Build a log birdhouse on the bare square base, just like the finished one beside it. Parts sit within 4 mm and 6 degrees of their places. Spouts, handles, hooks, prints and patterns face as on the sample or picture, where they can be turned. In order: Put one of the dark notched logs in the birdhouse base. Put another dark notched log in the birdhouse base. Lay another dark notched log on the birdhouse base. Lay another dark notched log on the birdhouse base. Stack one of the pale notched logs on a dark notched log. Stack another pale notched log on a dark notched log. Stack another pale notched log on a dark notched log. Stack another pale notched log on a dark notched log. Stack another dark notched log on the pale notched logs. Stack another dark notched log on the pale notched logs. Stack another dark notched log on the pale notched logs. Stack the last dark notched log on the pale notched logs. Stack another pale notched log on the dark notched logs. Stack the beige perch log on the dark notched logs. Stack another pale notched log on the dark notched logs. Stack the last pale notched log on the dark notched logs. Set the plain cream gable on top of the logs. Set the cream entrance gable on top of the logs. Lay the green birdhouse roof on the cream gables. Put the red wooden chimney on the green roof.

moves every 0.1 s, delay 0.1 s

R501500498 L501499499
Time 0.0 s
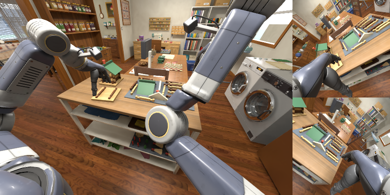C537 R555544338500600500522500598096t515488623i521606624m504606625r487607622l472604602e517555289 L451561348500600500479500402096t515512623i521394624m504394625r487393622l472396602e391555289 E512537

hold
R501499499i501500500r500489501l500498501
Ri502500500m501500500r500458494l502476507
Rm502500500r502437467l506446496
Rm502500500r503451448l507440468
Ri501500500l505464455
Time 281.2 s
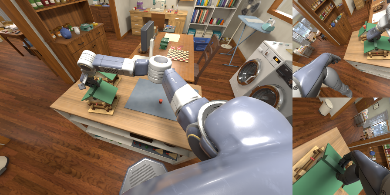C552 R422611361516593532402511518021t515528625i523564625m506564625r490543556l478542550e517562334 L385555288500600500547500412096t515512623i521394624m504394625r487393622l472396602e376557213 E472551

Rr500499505l500499504
Rr500499503l500500504
Rt500499500i501501500r500500502l501499504
Rm500501500r500500502
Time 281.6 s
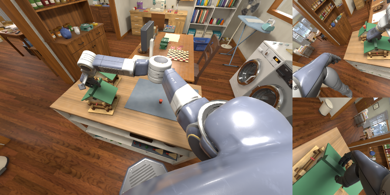C552 R422611361516593532402511518037t515521625i523572625m506572625r490541561l478540556e517562334 L385555288500600500547500412096t515512623i521394624m504394625r487393622l472396602e376557213 E472551

Rr500500502l501499503
R502496500r500500502
R502490500r500500502
R507483500r500500502
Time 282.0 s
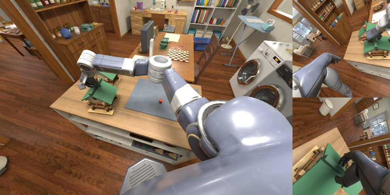C552 R422610361516594532402511518037t515520625i524572625m506573625r490541564l479539559e517562334 L385555288500600500547500412096t515512623i521394624m504394625r487393622l472396602e376557213 E472551

R516477499
R530478500499502501500r500499501e526490509
R545486500498504501500e541494511
R553492501497506502500r500500501e548497509
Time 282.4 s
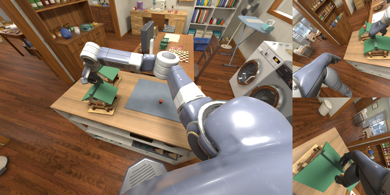C552 R429603361516594531402510519037t515520625i524572625m506573625r490540565l479539559e524559336 L385556288500600500547500412096t515512623i521394624m504394625r487393622l472396602e376558213 E472551

R555497501496508503500e551503506
R555499501496509503500e552505502
R555500500496509503500e552505498
R555500500496509504500e553507493
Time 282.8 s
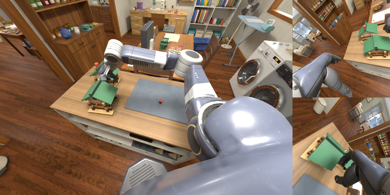C552 R455600361515596524405507531037t515520625i524572625m506573625r490540566l479539559e547559338 L384555288500600500547500412096t515512623i521394624m504394625r487393622l472396602e375557213 E472551

R555499501496509504500
R555500501496509504500
R555501500496509503500
R555502500496509503500e549511476
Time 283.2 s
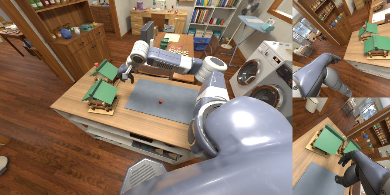C552 R479601361511598517410503544037t515520625i524572625m506573625r490540566l479539559e571564333 L384556288500600500547500412096t515512623i521394624m504394625r487393622l472396602e375558213 E472551

R554505500497509504500e548510471
R553509500497509504500
R552513500497509504500
R548517500497509504500
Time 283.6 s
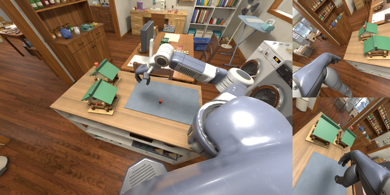C552 R502604361507599511417499556037t515520625i524572625m506573625r490540566l479539559e592569320 L384555288500600500547500412096t515512623i521394624m504394625r487393622l472396602e375557213 E472551

R543520500498508503500e526519464
R538524500498507503500e522519464
R534528500498507504500e515523465
R529533500498508504500e511525466
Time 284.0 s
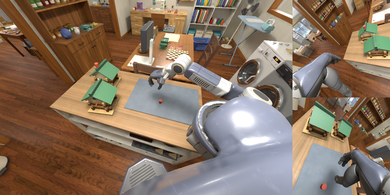C552 R520614361502600507424496565037t515520625i524572625m506573625r490540566l479539559e604579303 L384555289500600500547500412096t515512623i521394624m504394625r487393622l472396602e375557213 E472551

R525537500499508504500e506525468
R520541500499507503500e502525471
R515543499499505503500e497525476
R509541499500504502500e495522481
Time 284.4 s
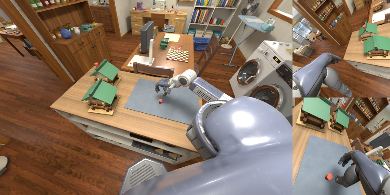C552 R530631361496600505432494573037t515520625i524572625m506573625r490540566l479539559e607590288 L384555289500600500547500412096t515512623i521394624m504394625r487393622l472396602e375558213 E472551

R505536499
R502527499
R501517499500500500500
R501508499
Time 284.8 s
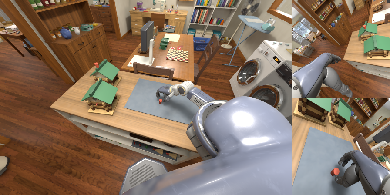C552 R532645361495600505434493575037t515520625i524572625m506573625r490540566l479539559e605598282 L384555289500600500547500412096t515512623i521394624m504394625r487393622l472396602e375558213 E472551

R500503499
R500500499
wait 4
R499500499
hold
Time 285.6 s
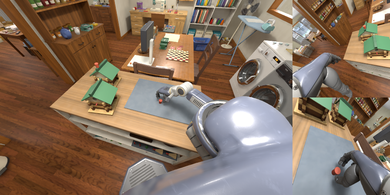C552 R532647361495600505434493575037t515520625i524572625m506573625r490540566l479539559e604599281 L384555289500600500547500412096t515512623i521394624m504394625r487393622l472396602e375558213 E472551

hold
R500499499
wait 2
R501502500
R501506500
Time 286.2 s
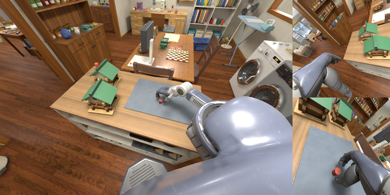C552 R531647361495600505434493575037t515520625i524572625m506573625r490540566l479539559e604600281 L384555289500600500547500412096t515512623i521394624m504394625r487393622l472396602e375558213 E472551

R501509500
R501510500
R501510500
R501508499
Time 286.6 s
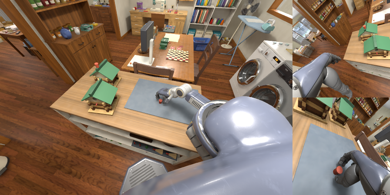C552 R532651361495600505434493575037t515520625i524572625m506573625r490540566l479539559e603601281 L384555289500600500547500412096t515512623i521394624m504394625r487393622l472396602e375558213 E472551

R501506499
R501503499
R500501499
hold
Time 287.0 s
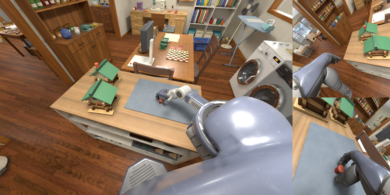C552 R532654361495600505434493575037t515520625i524572625m506573625r490540566l479539559e603602280 L384555289500600500547500412096t515512623i521394624m504394625r487393622l472396602e375558213 E472551

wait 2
Rt500509500i500492500m500492500
Rt500512500i500489500m500488500
Rt500502500i500499500m500499500
Rt501507498i499497499m500497499r500500499l500500499
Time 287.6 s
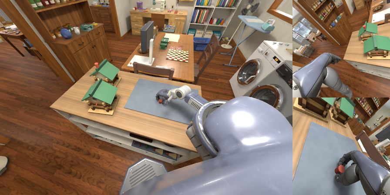C552 R532654361495600505434493575028t515525625i524568625m506569625r490540566l479539559e603602280 L384555289500600500547500412096t515512623i521394624m504394625r487393622l472396602e375558213 E472551

Rt500500499i500499500m500499500r500499500l500500501
Rt501507498i499495499m500495499r500500499l500500499
Rt501510498i499494499m500494499r500500497l500500497
Rt501514496i499493498m500493497l501500497
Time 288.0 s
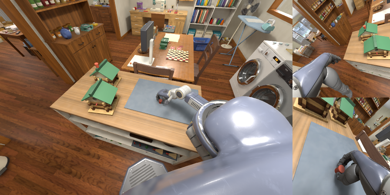C552 R532654361495600505434493575018t515531623i524563625m506564625r490540566l479539559e603602280 L384555289500600500547500412096t515512623i521394624m504394625r487393622l472396602e375558213 E472551

R501496499t501512497r500500497l501501497
R501490499i499493498m500493497r500500497l501501498
R500479500l500500498
R499467499i499494499r500500497l500500498e507485510
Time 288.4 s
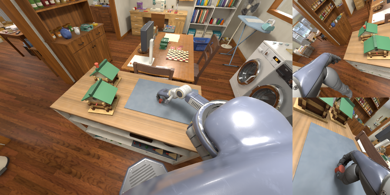C552 R532652361495600505434493575014t516533623i523562625m506563624r490540562l479540555e603602280 L384555289500600500547500412096t515512623i521394624m504394625r487393622l472396602e375558213 E472551

R497457499500501500500t500512496l500500498e508481513
R495451500500502500500r500501497l500501498e506481516
R492449500500502500500e504479520
R488450500500503500500e502477525
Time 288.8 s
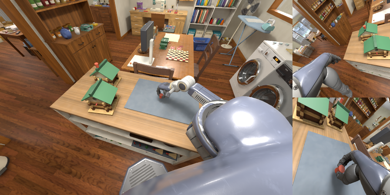C552 R530634361495600506436493576014t515533623i523561625m506563624r490540558l479540553e606594285 L384555289500600500547500412096t515512623i521394624m504394625r487393622l472396602e375557213 E472551

R484453501500504500500t501511497i499495498m500494498r500501499l500501499e498477529
R480457501500504500500t501510497e495476531
R476461501500504500500r500501499l500501499
R473465502500504500500i500496499r499501499
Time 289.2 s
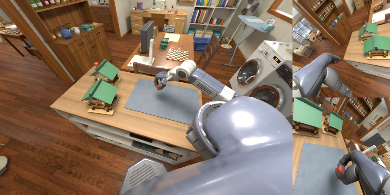C552 R524613362496600506440493579014t515533623i523561625m507563625r490541557l478541552e606584297 L384555289500600500547500412096t515512623i521394624m504394625r487393622l472396602e375557213 E472551

R469469503500504500500
R464472503500504500500
R460476503500504500500e471475538
R457480503500504501500
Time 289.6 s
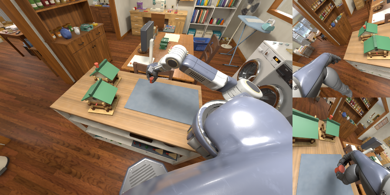C552 R512601363496600506444493583014t515533623i524562625m507563625r490542556l478542551e597574314 L384555289500600500547500412096t515512623i521394624m504394625r487393622l472396602e375557213 E472551

R454484504500504501500
R451489504501504500500
R450493504501504500500e452483527
R449496504500504500500
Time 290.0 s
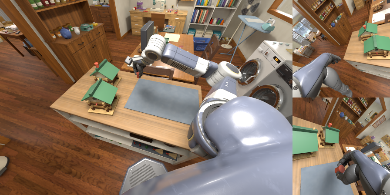C552 R489592366496600506450493586014t515533623i524562625m507563625r490542556l478542551e580565329 L384555288500600500547500412096t515512623i521394624m504394625r487393622l472396602e375557213 E472551

R448498504500504500500
R447500504500504500500
R448499505501504501500e445492510
R448499505501504501500e446492504
